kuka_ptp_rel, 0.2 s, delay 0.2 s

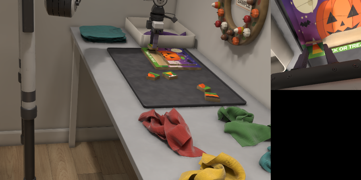R joints -73 102 107 87 77 74 -7, 725 295 54, 0 1 -100, -8 -100 -1, 44. Torso joints 589. Base. Camera 53 -1532 663, 29 87 -41, 96 -27 11

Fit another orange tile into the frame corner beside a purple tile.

PTP_REL {A1 -0.19, A2 -0.31, A3 0.27, A4 0.31, A5 0.51, A6 -0.74, A7 -0.21}
GRIP(34.8)
